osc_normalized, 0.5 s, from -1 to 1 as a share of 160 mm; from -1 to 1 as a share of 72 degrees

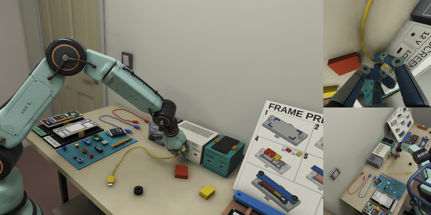R 538 -256 48, 48 3 -88, 87 6 48, 22, tips 0 28 99, 12 -7 143, -13 8 148. Base. Camera -99 -731 565, 68 64 -37, 70 -71 6

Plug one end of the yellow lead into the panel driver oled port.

[0.000, 0.000, 0.000, 0.000, 0.000, 0.000, 0.44, 0.000, 0.001, 0.015, 0.053, 0.072, 0.014, -0.081, 0.023, 0.015, -0.002, 0.001, 0.000]
